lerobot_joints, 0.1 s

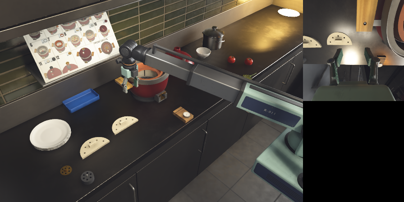R joints -22 98 197 197 1 -97 20, 834 319 192, 0 1 -100, 4 -100 -1, 62. Torso joints 715. Base. Camera -44 955 1028, 56 -50 -65, -67 -75 0
{"j1.pos": -21.9, "j2.pos": 97.7, "j3.pos": 196.5, "j4.pos": 196.5, "j5.pos": 0.8, "j6.pos": -97.5, "j7.pos": 19.5, "grip.pos": 65, "t1.pos": 715.0, "forward.pos": 0.0, "left.pos": 0.0, "turn_left.pos": 0.0}

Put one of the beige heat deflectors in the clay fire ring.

{"j1.pos": -25.7, "j2.pos": 94.8, "j3.pos": 195.3, "j4.pos": 195.3, "j5.pos": 0.9, "j6.pos": -94.2, "j7.pos": 24.8, "grip.pos": 65, "t1.pos": 715.0, "forward.pos": 0.0, "left.pos": 0.0, "turn_left.pos": 0.0}
